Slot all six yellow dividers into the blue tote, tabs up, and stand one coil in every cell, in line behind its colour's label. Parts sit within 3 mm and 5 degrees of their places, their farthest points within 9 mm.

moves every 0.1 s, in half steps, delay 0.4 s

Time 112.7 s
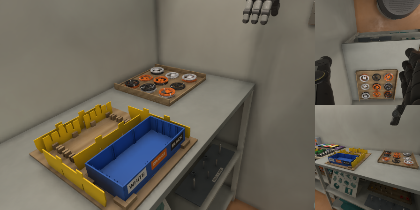C529 R589533461500600499432499427152t500408676i530590678m500590678r470590678e603402364

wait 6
Ri500507497r500507497
Ri500517491r500517491
Ri500523487r500523487
Ri500522486r500522486
Ri500516489r500516489
Ri500511492r500511492
Ri500507495r500507495
Ri500505496r500505496
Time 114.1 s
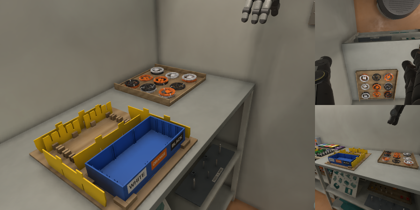C529 R589533461500600499432499427152t500408676i530608669m500590678r470608669e603402364

R496500499t500502500m500498500
R485504497500504500500t500506500m500495500
R467508492500510500500t500509500i500501499m500492500r500501499
R438516484502518501500t500510500m500490500
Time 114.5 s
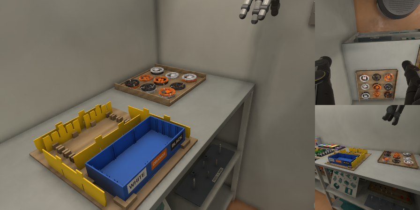C529 R589533461500600499432499427152t500407676i530623659m500590678r470623659e603402364

R413522478503524499500t500510499m500490499
R398526475503528499500t500509499m500489499
R391528475503528499500t500507500m500490500
R391528475503530502500t500506500m500489500
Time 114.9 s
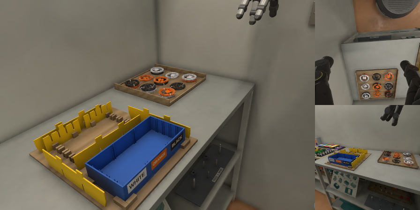C529 R584534460500600499429499430145t500415676i530624657m500583679r470624657e601402364

R389528474503530502500t500506500m500489500
R390528472503530502500t500507500m500488500
R391528475503530502500t500508500m500489500
R392528473503530502500t500508500m500489500
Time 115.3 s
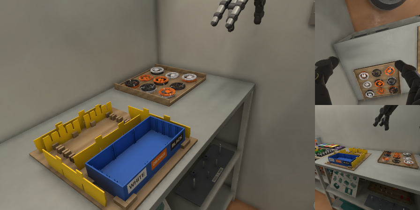C529 R564540456501600502416501445122t500424676i530624657m500570678r470624657e592403365

R391528475503530502500t500509500m500488500
R389528474502530501500t500509500m500488495
R391528475502530501500t500509500m500488490
R390528472503530502500t500509500m500489485
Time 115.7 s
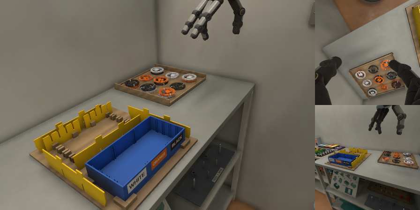C529 R542545450501600504406502465101t500432676i530624657m500556678r470624657e582405367

R392528473504530501500t500509500m500490487
R390528472504530501500t500509499m500490492
R389528474503530502500t500510495m500490497
R392528473503530502500t500511490m500491499
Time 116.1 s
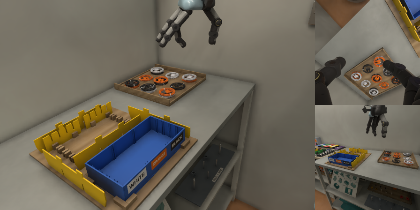C529 R519551445502600505401502486076t500441676i530624657m500541671r470624657e569408370

R392526473503528502500t500511485m500490499
R392528473504528501500t500510485m500494499
R389528474504530501500t500510490m500495499
R392528473503530502500t500508496m500495500
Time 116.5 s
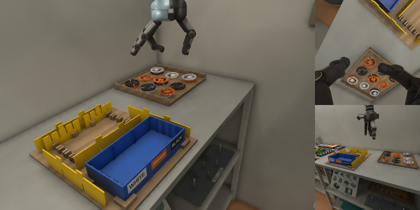C529 R497557440503600507400502508053t500452674i530624657m500528661r470624657e554414371

R392528473503530502500t500507499
R392528473503530502500t500506500
R391528475503530502500t500506501
R395528476502528501500t500506501
